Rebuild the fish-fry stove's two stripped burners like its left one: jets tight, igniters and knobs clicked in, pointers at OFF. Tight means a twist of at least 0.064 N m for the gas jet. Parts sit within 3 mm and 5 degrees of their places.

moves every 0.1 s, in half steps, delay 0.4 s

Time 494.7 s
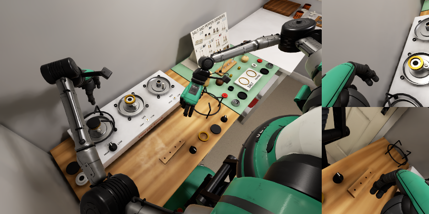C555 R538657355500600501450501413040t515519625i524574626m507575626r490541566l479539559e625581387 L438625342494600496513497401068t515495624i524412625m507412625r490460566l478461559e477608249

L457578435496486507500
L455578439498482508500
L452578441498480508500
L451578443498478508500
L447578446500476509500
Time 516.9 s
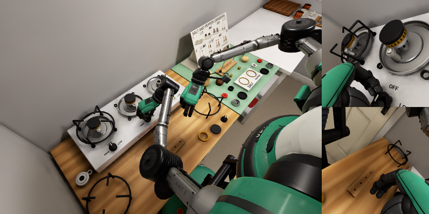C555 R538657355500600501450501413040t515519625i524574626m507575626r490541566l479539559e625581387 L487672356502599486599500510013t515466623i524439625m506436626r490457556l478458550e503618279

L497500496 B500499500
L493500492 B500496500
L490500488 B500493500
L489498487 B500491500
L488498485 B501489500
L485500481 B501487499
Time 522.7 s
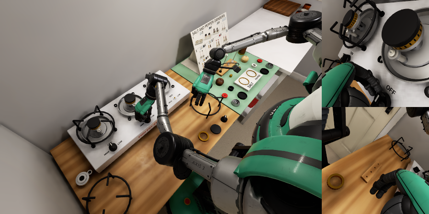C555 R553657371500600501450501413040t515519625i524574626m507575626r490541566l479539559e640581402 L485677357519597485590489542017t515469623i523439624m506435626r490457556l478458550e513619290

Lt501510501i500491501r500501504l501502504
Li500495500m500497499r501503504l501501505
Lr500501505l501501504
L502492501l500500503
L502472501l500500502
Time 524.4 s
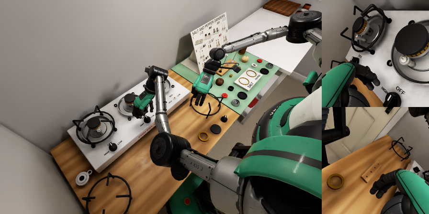C555 R553657371500600501450501413040t515519625i524574626m507575626r490541566l479539559e640581402 L485667357519597485590489542047t515484625i524423625m506423625r490460566l478461559e510617290

hold
hold
hold
L496486482501518498500t500495500i500504500m500504500
L489472460502534496500t500494500
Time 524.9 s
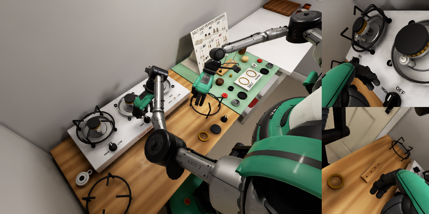C555 R553657371500600501450501413040t515519625i524574626m507575626r490541566l479539559e640581402 L485667357519597485590489542047t515484625i524423625m506423625r490460566l478461559e506612289

L481476432499530497500i500505500m500505500
L475488408496520498500t500495500i500504500m500505500
L474498399493514501500t500497499i500501500m500501500e465498403
L472502398490508502500t501487497i499505499m500505498r500499498l500499499e469490407
L474504399490506502500t500498499i500501500m500501500r500499500l500499500
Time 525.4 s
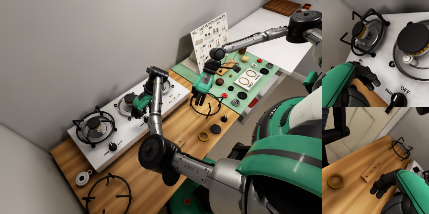C555 R553657371500600501450500413040t515519625i524574626m507575626r490541566l479539559e640581402 L484664353518597483594488531041t515481625i524425625m506426625r490460566l478461559e502613282

L474504399490506502500t501489498i499506499m500506499r500500499l501499499
L472502398489506503500t499505502i501499501m500499502r500500501l501500501
L472504398489504503500t500497500i500502500m500502500l501500500
L472504398490504502500t499507502i501498501m500498501r500500501l500501501
L472504398490506502500
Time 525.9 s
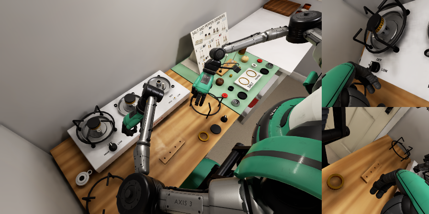C555 R553657371500600501450501413040t515519625i524574626m507575626r490541566l479539559e640581402 L476664323514596475598491518025t516471623i523431625m506431624r490459565l478461559e492612251

L474504399490506502500e501452420
L474504399490506502500t500502500
L472502398489506503500
L472504398489504503500
L472504398490504502500
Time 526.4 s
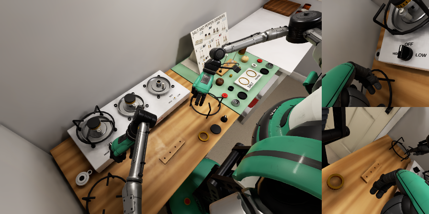C555 R553657370500600501450501413040t515519625i524574626m507575626r490541566l479539559e640581402 L467665295510594466599495514028t515475625i524431626m506431625r490460566l479461560e491602228

L474506399490506502500
L474518401490506502500
L476534411492504503500
L483546437495502502500
L491548466
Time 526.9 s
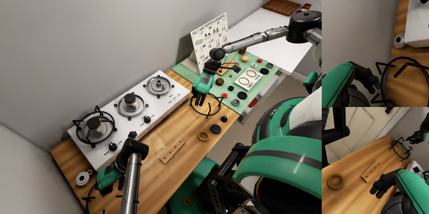C555 R553657370500600501450501413040t515519625i524574626m507575626r490541566l479539559e640581402 L460666269506590458600498509030t515476625i524431626m506431625r490460566l479461560e494590212

L497530487
L499510497
hold
hold
hold
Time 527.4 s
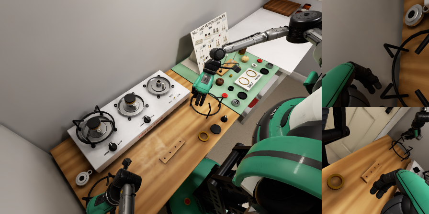C555 R553657370500600501450501413040t515519625i524574626m507575626r490541566l479539559e640581402 L455676249503588452600500506030t515476625i524431626m506431625r490460566l479461560e497584206

hold
L500516500
L499532502
L500540500
L502538501
L502532501
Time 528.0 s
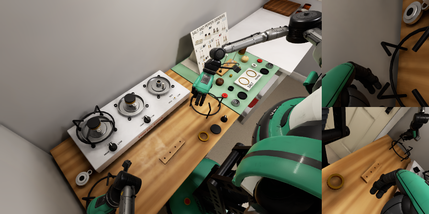C555 R553657370500600501450501413040t515519625i524574626m507575626r490541566l479539559e640581402 L455677249503588452600500506030t515476625i524431626m506431625r490460566l479461560e497585206

L500522500
L500512500
hold
hold
hold
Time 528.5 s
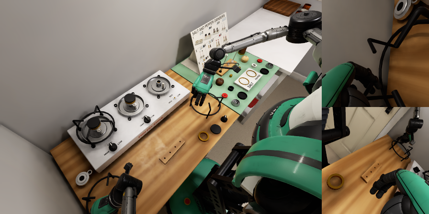C555 R553657370500600501450501413040t515519625i524574626m507575626r490541566l479539559e640581402 L455687249503588452600500506030t515476625i524431626m506431625r490460566l479461560e497591209

Li498508501
Li497516495
Li498516495
Li499516494
Li499515492
Li498515492
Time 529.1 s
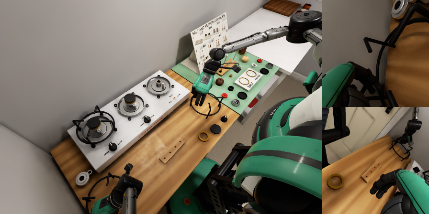C555 R553657370500600501450501413040t515519625i524574626m507575626r490541566l479539559e640581402 L455688249503588452600500506028t515476625i523434626m506431625r490460566l479461560e497591209

Li498512492
Li499508493
hold
Li500503496
Li499502496
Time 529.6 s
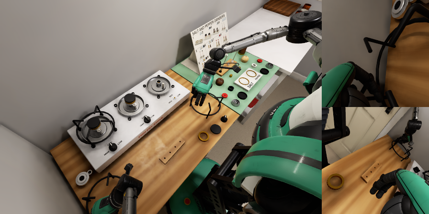C555 R553657370500600501450501413040t515519625i524574626m507575626r490541566l479539559e640581402 L455688249503588452600500506015t515476625i520460615m506431625r490460566l479461560e497591209

Li499502496
Li499502496
Li500501496
Li500501496
Li500501495
Li500502495
Li500502495
Li500501495
Li500501495
L500498500i500501494
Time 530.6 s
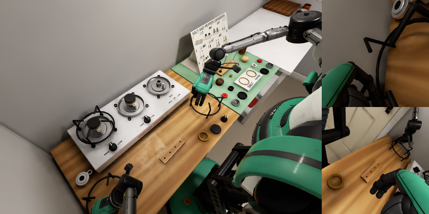C555 R553657370500600501450501413040t515519625i524574626m507575626r490541566l479539559e640581402 L455688249503588452600500506011t515476625i519469598m506431625r490460566l479461560e497591209

L500486500i500502494
L500472500i499503493
L500464500i499503492
L500464500i499503492
L500464500499500502500i500503492
L501468503i500503492
L499480502i501502492
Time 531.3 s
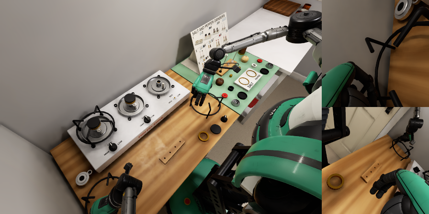C555 R553657370500600501450501413040t515519625i524574626m507575626r490541566l479539559e640581402 L455683249503588452600500506011t515476625i518470591m506431625r490460565l479461560e497588208

hold
Li501500494
Li500499495
Li500499496
hold
